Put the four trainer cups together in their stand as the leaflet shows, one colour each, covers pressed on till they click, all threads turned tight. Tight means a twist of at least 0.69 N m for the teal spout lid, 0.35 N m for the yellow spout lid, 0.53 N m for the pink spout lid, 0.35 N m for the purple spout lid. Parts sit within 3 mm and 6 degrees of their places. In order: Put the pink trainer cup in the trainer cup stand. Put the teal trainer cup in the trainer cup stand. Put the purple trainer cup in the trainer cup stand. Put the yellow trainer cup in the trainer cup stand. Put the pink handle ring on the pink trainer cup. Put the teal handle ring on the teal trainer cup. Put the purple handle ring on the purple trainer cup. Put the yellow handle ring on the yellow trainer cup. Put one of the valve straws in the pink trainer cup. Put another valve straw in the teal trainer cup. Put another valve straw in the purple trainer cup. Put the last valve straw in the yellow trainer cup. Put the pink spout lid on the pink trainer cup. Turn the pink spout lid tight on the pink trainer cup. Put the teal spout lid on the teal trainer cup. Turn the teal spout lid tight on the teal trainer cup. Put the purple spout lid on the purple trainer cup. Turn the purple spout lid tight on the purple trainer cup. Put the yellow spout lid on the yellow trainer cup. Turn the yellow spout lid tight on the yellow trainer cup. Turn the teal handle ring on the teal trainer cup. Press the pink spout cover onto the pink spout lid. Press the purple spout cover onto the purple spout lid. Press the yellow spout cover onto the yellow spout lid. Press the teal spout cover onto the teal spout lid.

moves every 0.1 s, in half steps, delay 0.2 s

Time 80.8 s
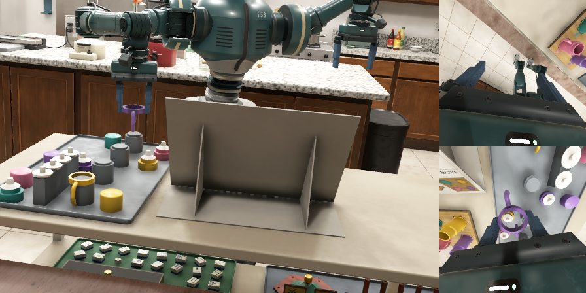C517 R458578567503600500402503481057e412529627 L610548644500600499404500472110e639484713

R558494538503464497500
R556494537501464496500e510494490
R553492537501466496500e510490490
R555492538503466497500
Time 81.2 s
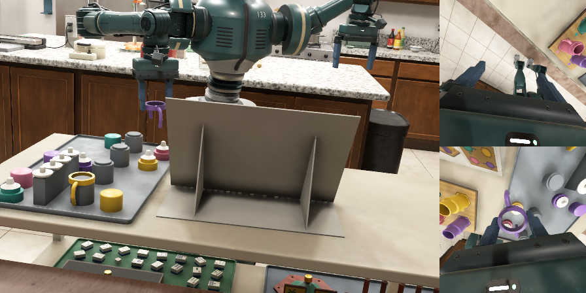C517 R471577575505600502411505455057e413529625 L610548643500600499404500472110e639484713

R556494537503466497500
R556492537504464496500
R555492538504464496500
R555494538503466497500
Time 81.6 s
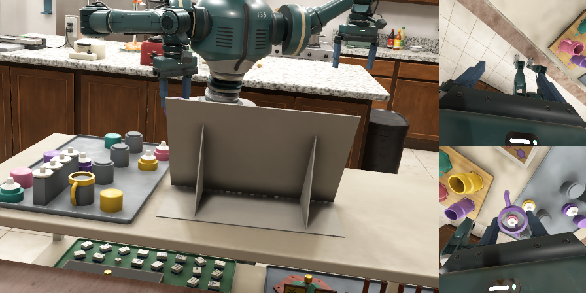C517 R483575583506600506426508433057e417528622 L610548643500600499404500471110e639484713

R555494538503466497500
R555492538504466498500
R555492538504466498500
R553492537503464497500
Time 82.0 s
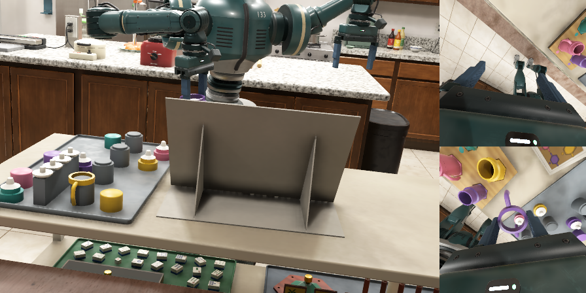C517 R495573592506599510446511416057e424528618 L610548643501600499404500472110e639484713

R553492537503464497500
R561492541504466498500
R566494546503468500500
R572504549503474500500e562496476
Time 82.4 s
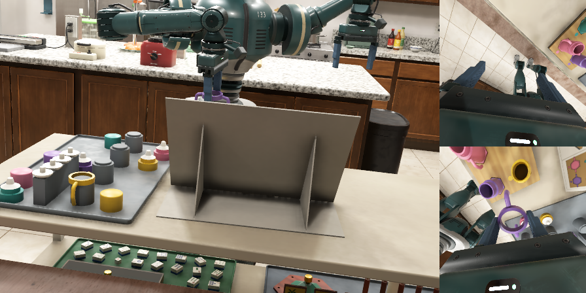C517 R508571601504599514471514405057e434528612 L610548643501600499404500472110e639484713

R572518549503482500500
R553546537501490499500
R530570520
R512574508
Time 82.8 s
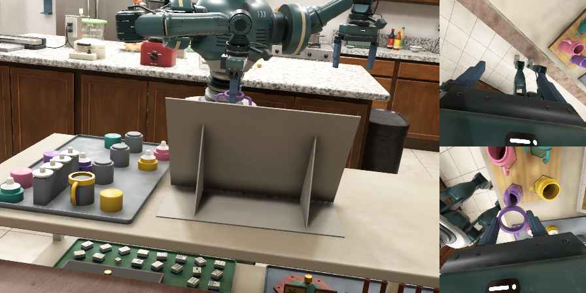C517 R523576611502599515486515402057e447530608 L611548644500600499404500471110e639484713

R503564503
R500542500
R499522499
R499508499
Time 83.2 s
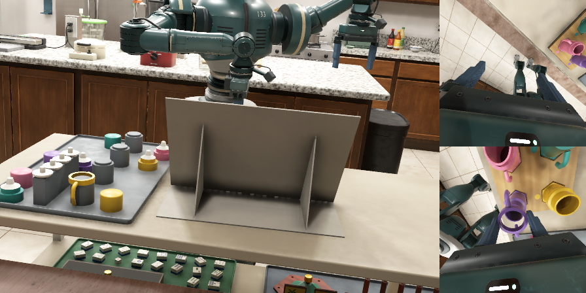C517 R524590612502599516486516402057e448536608 L610548643500600499404500472110e639484713

R500502500
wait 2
R500502500
R499506499
R497510497
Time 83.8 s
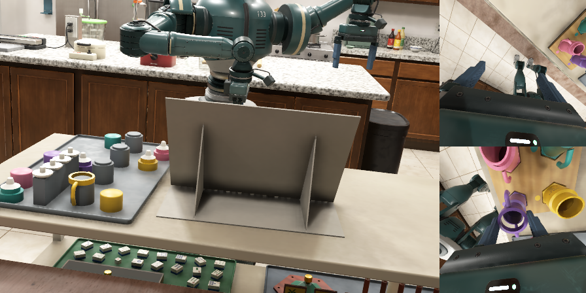C517 R524591612503599515486516402057e447537608 L610548643500600499404500471110e639484713

R499512499
R500510500
R500506503
R502504504
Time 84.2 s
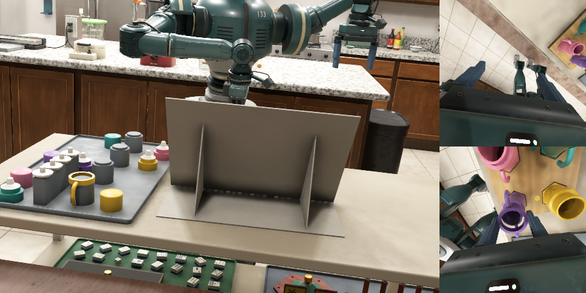C517 R524593612502599516486516402057e447538609 L610548643500600499404500471110e639484713

R502506504
R500506503499500501500
R499506501493500502500
R500508500487500502500
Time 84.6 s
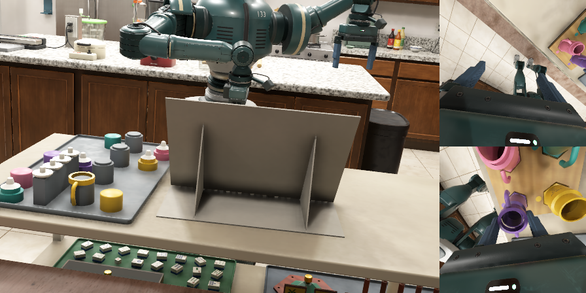C517 R524595612502599515486516402057e447539609 L610548643500600499404500471110e639484713

R500510497484500502500
R500510497484500502500
R500508497486500503500
R500508500490500502500
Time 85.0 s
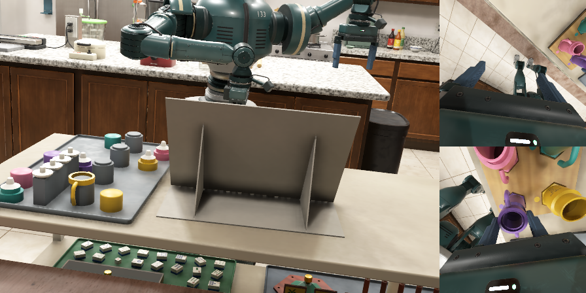C517 R524597612501600506486506401057e448538608 L610548644500600499404500471110e639484713

R500510500
R500512500
R500512500
R500510500
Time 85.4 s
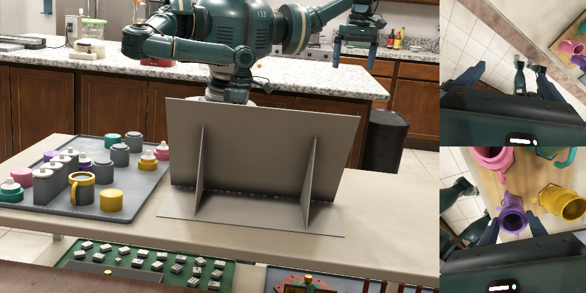C517 R524599612500600500486500401057e449539608 L610548644500600499404500471110e639484713

R500510500
R500508500500500500514
hold
R500500500
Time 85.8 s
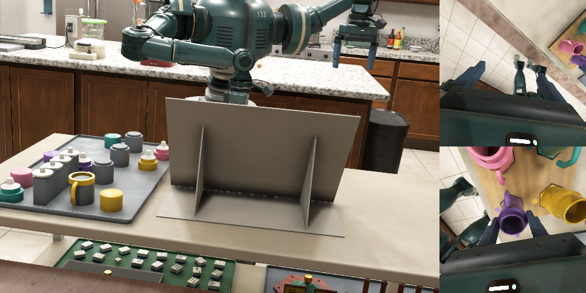C517 R524600612500600500486500401057e449540609 L610548644501600499404500472110e639484713

hold
hold
R500500500
hold
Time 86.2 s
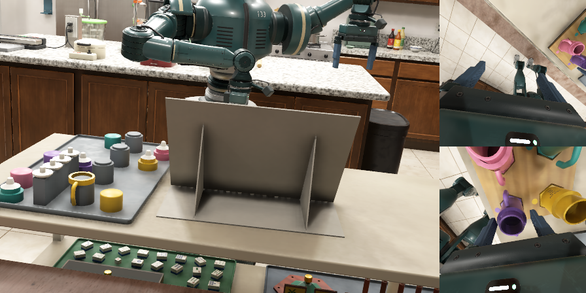C517 R524600612500600500486500401071e449540609 L610548644500600499404500472110e639484713

hold
R500476500
R500450500
R500442500
R500450500
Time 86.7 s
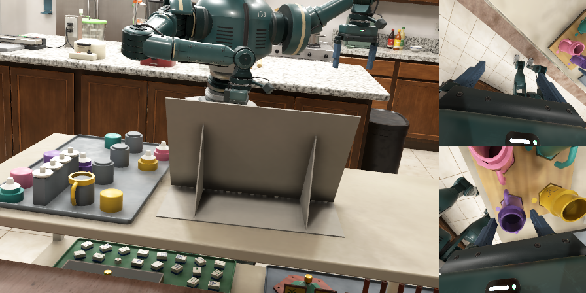C517 R524595612500600500486500401071e449537608 L610548643500600499404500471110e639484713

R500468500
R500490500
hold
hold
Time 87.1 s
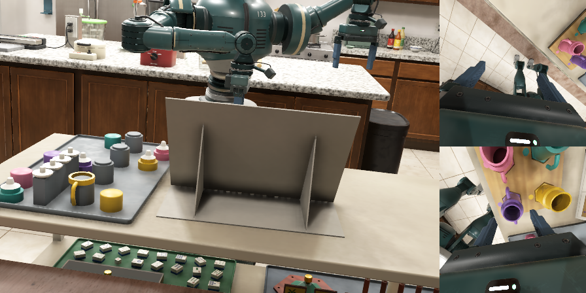C517 R524588612500600500486500401071e449534608 L610548643500600499404500472110e639484713

hold
B498498506
B494494516
B489490528
B485487538
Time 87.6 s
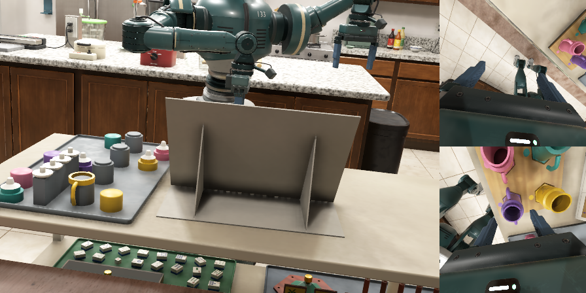C517 R525588613500600500488500401071e450534607 L611548646500600500405500469110e637484716

B482483548
B479479556
B476477563
B474475569
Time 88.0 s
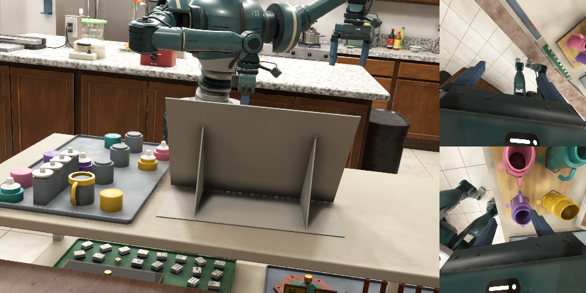C517 R530588620500600500502500400071e456534604 L610548665500600499410500456110e626484738

B473473574
B473472575
B472472576
B472472575
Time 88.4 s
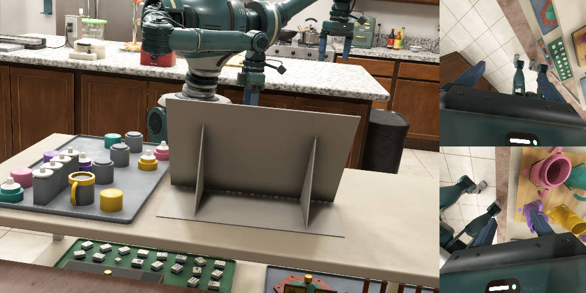C517 R535588633500600500524500403071e466534600 L603548695501600499422500437110e602484769

B474473572
B476475568
B478478562
B480481554
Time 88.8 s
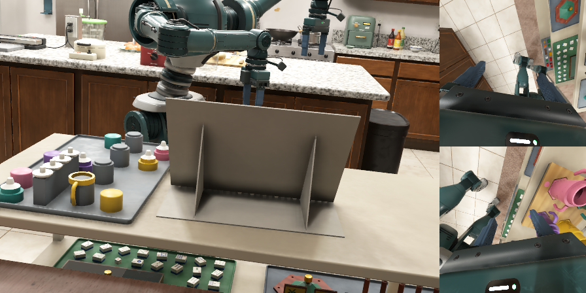C517 R536588646500600500545500411071e477534599 L589548722501600500438500421110e572484794

B483484545
B486488535
B490492525
B495495514
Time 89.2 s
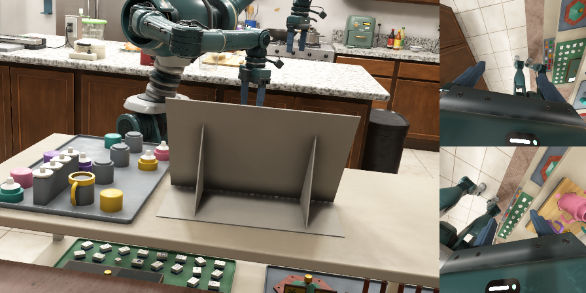C517 R536588655500600500558500418071e485534600 L577548737501600500450500413110e550484807

hold
hold
hold
hold
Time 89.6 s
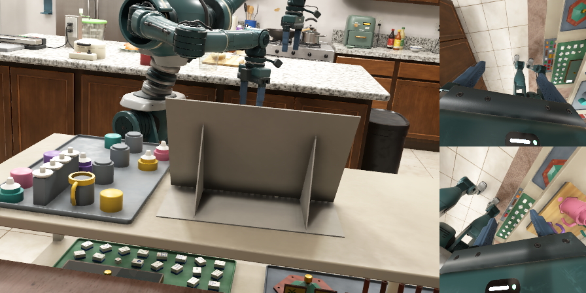C517 R536588656500600500560500420071e486534600 L575548739501600500452500412110e546484808

hold
hold
R484500479500502500500
R465500456500504500500
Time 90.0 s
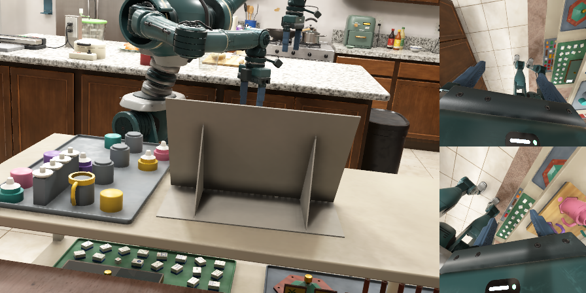C517 R536588656500600500560500420071e486534600 L575548739501600500452500412110e546484808

R449500435500510500500
R441500422500516500500
R438500420500524500500
R441500422500530500500
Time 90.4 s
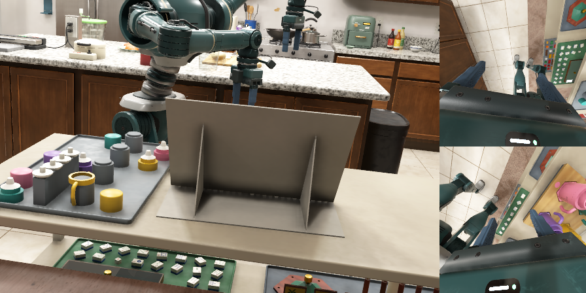C517 R526588643500600500553500415071e470534592 L575548739501600500452500412110e546484808

R446500429501534501500
R450502436500536503500
R455502440499536501500
R456500442500536500500
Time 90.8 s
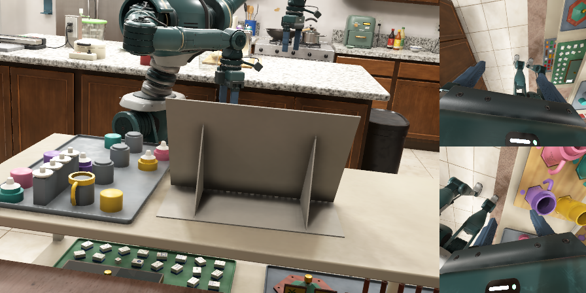C517 R514588627500600501530501405071e449533588 L575548739501600500452500412110e546484808

R456500442500536500500
R456500442499534501503
R456500442499534501500
R456500442500536500500
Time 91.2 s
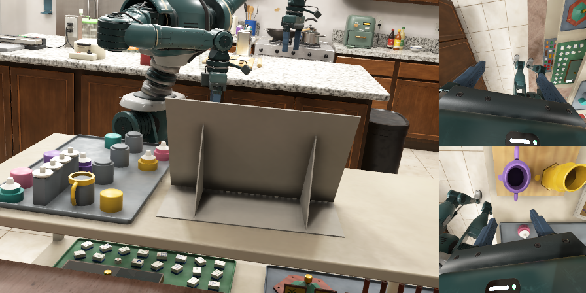C517 R504588613500600500504500400074e433531588 L575548739501600500452500412110e546484808

R456500442500536500500
R455500443499536501500
R455500443499534501500
R456500442500534500500
